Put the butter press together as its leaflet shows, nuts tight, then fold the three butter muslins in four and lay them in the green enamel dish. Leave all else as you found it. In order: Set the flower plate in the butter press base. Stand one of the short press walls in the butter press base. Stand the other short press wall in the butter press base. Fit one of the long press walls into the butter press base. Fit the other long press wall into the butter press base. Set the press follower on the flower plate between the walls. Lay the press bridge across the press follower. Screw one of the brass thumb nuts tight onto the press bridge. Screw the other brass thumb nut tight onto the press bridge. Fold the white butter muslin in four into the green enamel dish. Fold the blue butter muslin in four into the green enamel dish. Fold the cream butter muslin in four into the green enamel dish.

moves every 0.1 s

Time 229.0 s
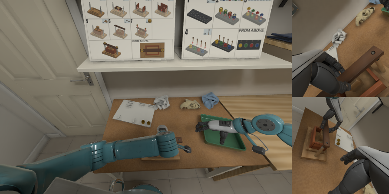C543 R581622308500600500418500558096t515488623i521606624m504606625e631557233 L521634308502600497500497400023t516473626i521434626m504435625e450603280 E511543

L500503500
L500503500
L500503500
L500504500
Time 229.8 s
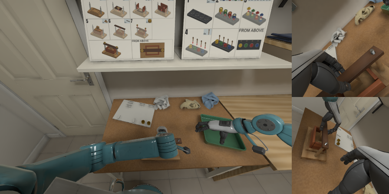C543 R581622308500600500418500558096t515488623i521606624m504606625e631557233 L521637308502600496500496400023t516473626i521434626m504435625e449604279 E511543

L500504500
L500503499
L500502500
L500502500
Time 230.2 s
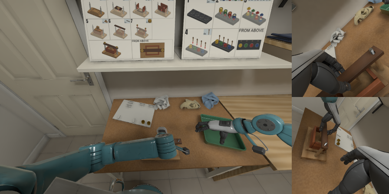C543 R581622308500600500418500558096t515488623i521606624m504606625e631557233 L522638308502600497500497400023t516473626i521434626m504435625e448604279 E511543

hold
L500503500
L500500500
hold
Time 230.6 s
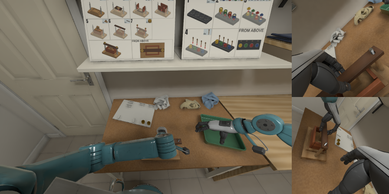C543 R581622308500600500418500558096t515488623i521606624m504606625e631557233 L521638308502600496500496400023t515473626i521434626m504435625e448604279 E511543

hold
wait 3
Lt499497499i500504499m500499500
Lt500499500i500500501m500501500
Lt500501500i500499500m500499500
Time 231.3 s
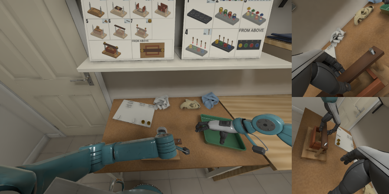C543 R581622308500600500418500558096t515488623i521606624m504606625e631557233 L521638308502600496500496400025t515474626i522434627m504434625e448604279 E511543

Lt500501500i500498500m500499500
Lt500502500i500498499m500498500
Lt500502500i500497500m500497500
Lt500507499i500493499m500492500
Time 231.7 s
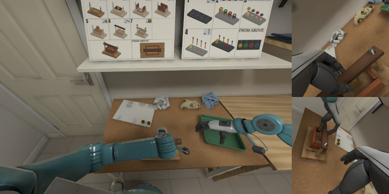C543 R581622308500600500418500558096t515488623i521606624m504606625e631557233 L521638308502600496500496400029t515476626i522432626m504432625e449604279 E511543

Lt500509498i500491499m500489500
Lt500506498i500494499m500492500
Lt500503499m500498500
hold
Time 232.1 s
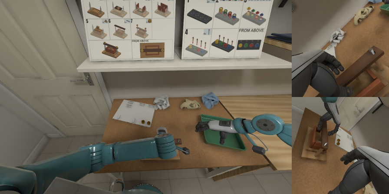C543 R581622308500600500418500558096t515488623i521606624m504606625e631557233 L521638308502600496500496400045t515483624i522424625m504422625e448604279 E511543

hold
L500493500t500499500
L500486501
L499483508500502500500
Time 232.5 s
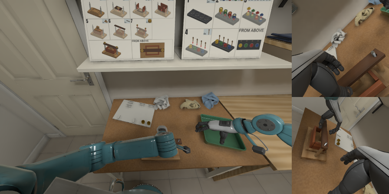C543 R581622308500600500418500558096t515488623i521606624m504606625e631557233 L521634308502600496499497400044t515483624i522424625m504423625e449604280 E511543

L497485517500504501500
L494494528501507501500
L493503536501510501500
L492508539501511500500
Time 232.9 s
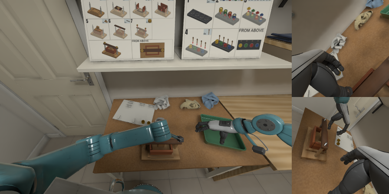C543 R581622308500600500418500558096t515488623i521606624m504606625e631557233 L519633321501600497488497401044t515482624i522424625m504423625e446601285 E511543

L492508539502510500500e483488516
L493507534502509500500
L495505528501508500500
L496504521501506500500
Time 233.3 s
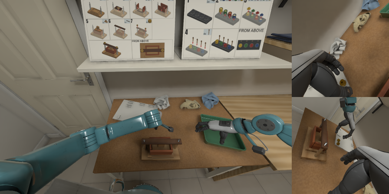C543 R581622308500600500418500558096t515488623i521606624m504606625e631557233 L516636335500600499475499403044t515482624i522424625m504423625e440596291 E511543

L497503515501504500500
L498501508
hold
L500500500
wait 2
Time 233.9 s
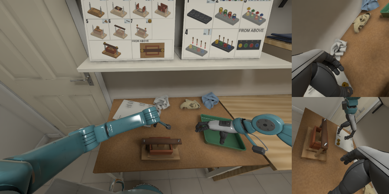C543 R581622308500600500418500558096t515488623i521606624m504606625e631557233 L516636338500600500473500404044t515482624i522424625m504423625e439595292 E511543

hold
Lt500501500i499499500m500501500
Lt500507502i498491502m500509497
Lt500518501i497482501m501525479
Lt500524500i495475499m502531459
Lt500522497i496483497m502522460
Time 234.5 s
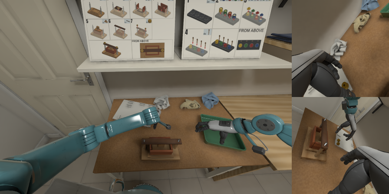C543 R581622308500600500418500558096t515488623i521606624m504606625e631557233 L516636338500600500473500404056t515498626i518406626m505449604e439595292 E511543

Li497489497m501508472
Lm501502490
Lm500500495
Lm500500497
Lt500494501i500505501
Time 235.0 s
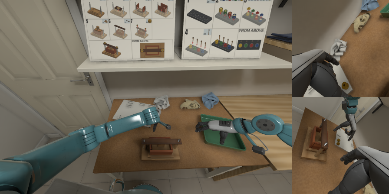C543 R581622308500600500418500558096t515488623i521606624m504606625e631557233 L516636338500600500473500404071t515512623i515395624m506457576e439595292 E511543

L496503503500502500500t500487502i500514502
L491506507500504500500t500483501i500518501
L484510513500506500500t500486501i500515501
L478513517500508500500t500489500i500512500
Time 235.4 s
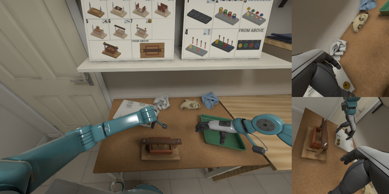C543 R581622308500600500418500558096t515488623i521606624m504606625e631557233 L512638340500600500468500405046t515496625i515413625m506457575e435595292 E511543

L473515520500510500500t500488500i500513500
L471517522500511500500t500497500i500501500
L470519524500511500500t500492499i500506499m500500498
L471521523500511500500t500499500i500503500m500499500
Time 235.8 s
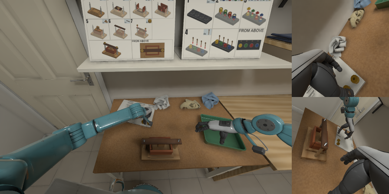C543 R581622308500600500418500558096t515488623i521606624m504606625e631557233 L500646350499600499453499412033t515487625i515421625m506457574e425592293 E511543

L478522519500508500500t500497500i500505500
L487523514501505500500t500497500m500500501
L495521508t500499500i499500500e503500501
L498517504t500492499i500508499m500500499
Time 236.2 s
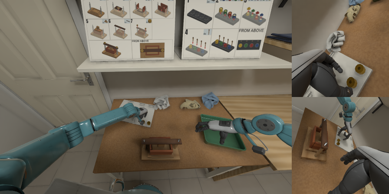C543 R581622308500600500418500558096t515488623i521606624m504606625e631557233 L493655356499600500446500416027t515483624i515425625m506456574e423591293 E511543

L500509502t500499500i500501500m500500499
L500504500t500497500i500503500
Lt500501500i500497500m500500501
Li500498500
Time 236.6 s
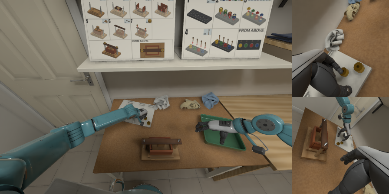C543 R581622308500600500418500558096t515488623i521606624m504606625e631557233 L493658356499600500446500416023t515480624i515428625m506457574e424591293 E511543

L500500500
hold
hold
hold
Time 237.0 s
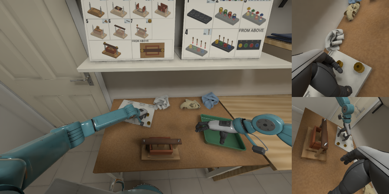C543 R581622308500600500418500558096t515488623i521606624m504606625e631557233 L493658356499600500446500416024t515481624i515426625m506456574e424591293 E511543

hold
L503499505
L506498510
L509498515499501499500
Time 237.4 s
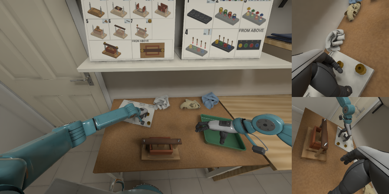C543 R581622308500600500418500558096t515488623i521606624m504606625e631557233 L495657358499600500446500416024t515481624i515426625m506456574e426591294 E511543

L511497519
L513497524500501500500
L514497526501501500500
L513499523
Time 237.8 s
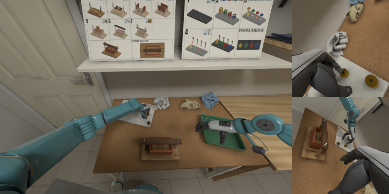C543 R581622308500600500418500558096t515488623i521606624m504606625e631557233 L500656368500600500444500417024t515481624i515426625m506456574e437587299 E511543

L510502519500501500500
L507503514
L505503510
L502502506
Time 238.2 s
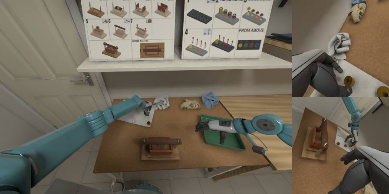C543 R581622308500600500418500558096t515488623i521606624m504606625e631557233 L503657374500600499444499417024t515481624i515426625m506456574e447584302 E511543

hold
hold
hold
L500503500
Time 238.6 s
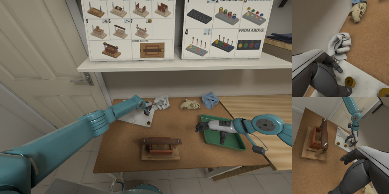C543 R581622308500600500418500558096t515488623i521606624m504606625e631557233 L503657375500600500444500417024t515481624i515426625m506456574e449583302 E511543

L500505500
L501508499
L500510499
L500511500
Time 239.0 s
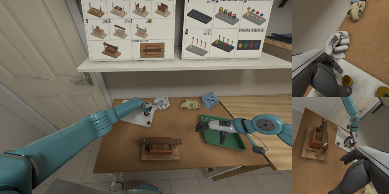C543 R581622308500600500418500558096t515488623i521606624m504606625e631557233 L503661375500600499444500417024t515481624i515426625m506456574e451583301 E511543

L500510500501500500500
L500507500
L500505500
L500503500
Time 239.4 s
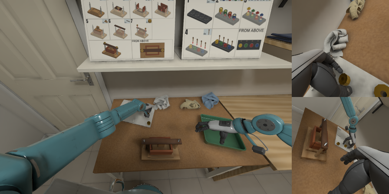C543 R581622308500600500418500558096t515488623i521606624m504606625e631557233 L503664375500600500444500417024t515481624i515426625m506456574e455583301 E511543

hold
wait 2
Lt500495500i500504500
hold
Li500504500
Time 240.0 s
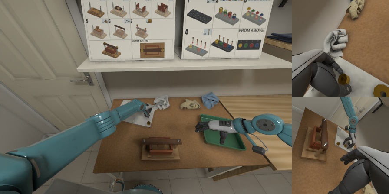C543 R581622308500600500418500558096t515488623i521606624m504606625e631557233 L503664375500600500444500417018t515476624i516430625m506456574e456583301 E511543

Lt500497500i500504500
Lt500497500i500504500
Lt500497500i500504500
Lt500497500i500504500
Lt500501500i500504500
Lt500497499i500503499
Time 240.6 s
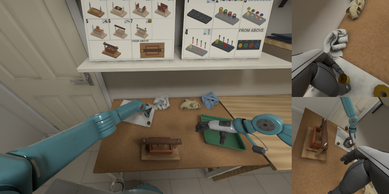C543 R581622308500600500418500558096t515488623i521606624m504606625e631557233 L503664375500600500444500417014t515475624i516434626m506456574e456583301 E511543

Lt500492498i500507498m500500497
Lt501489498i501508498
Li501508498m500500497
Lt501489498i502510498m500500497
Li501511497m500500497
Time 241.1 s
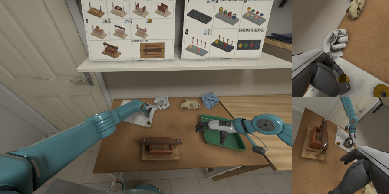C543 R581622308500600500418500558096t515488623i521606624m504606625e631557233 L503664375500600500444500417012t515472624i516435625m506456571e456583301 E511543

Lt500489497i501512497m500500497
Lt501488497m500500497
Lm500500497
Lt501487497i502512497m500500497
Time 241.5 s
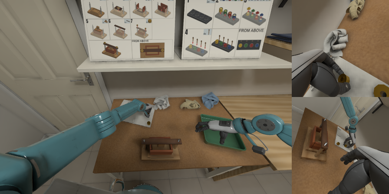C543 R581622308500600500418500558096t515488623i521606624m504606625e631557233 L503664375500600500444500417011t515472624i515435625m506456567e456583301 E511543

Li502513496m500500497
L500496501m500500497
L500490500t501486496i502514496m500499498
L500482499
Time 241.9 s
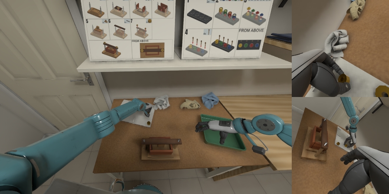C543 R581622308500600500418500558096t515488623i521606624m504606625e631557233 L504662375500600500444500417011t515472624i515436625m506456563e453584301 E511543

L499474498t501485496m500499499
L499468495
L498466488t501483495i502517494e464497503
L497468480i503518494
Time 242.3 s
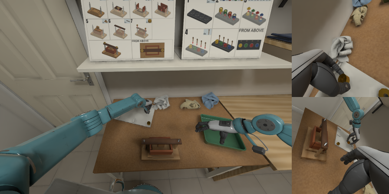C543 R581622308500600500418500558096t515488623i521606624m504606625e631557233 L503650372500600501444501417012t515472624i515435625m506455563e440584302 E511543

L496472472
L496477467t502482495
L496481465
L496483464
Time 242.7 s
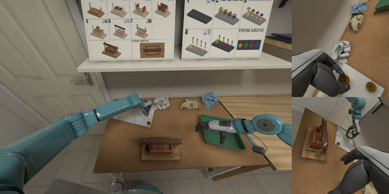C543 R581622308500600500418500558096t515488623i521606624m504606625e631557233 L501639359500600501444501417011t515472624i516436625m506455562e426585300 E511543

L495484463
L495484463
L496484463e482500493
L496484464e484499494
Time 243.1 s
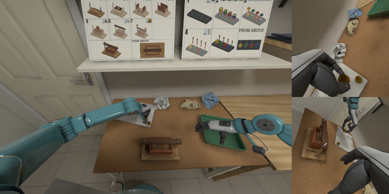C543 R581622308500600500418500558096t515488623i521606624m504606625e631557233 L499632344500600501444501417011t515472624i516436625m506455562e417586296 E511543

L496485463499500500500e486501493
L496487462e488503492
L497490461e491504492
L498493461e494505491
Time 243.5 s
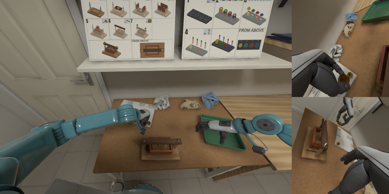C543 R581622308500600500418500558096t515488623i521606624m504606625e631557233 L497627327500600501444501417011t515472624i516436625m506455562e412587292 E511543

L500497461e497508490
L501500464e499509491
L501502468e500509491
L501504476e500507492
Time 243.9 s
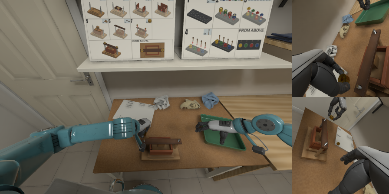C543 R581622308500600500418500558096t515488623i521606624m504606625e631557233 L497626312500600500444501417011t515472624i516436625m506455562e411591288 E511543

L500508484e500506493
L500507491e499504496
L500504497
hold
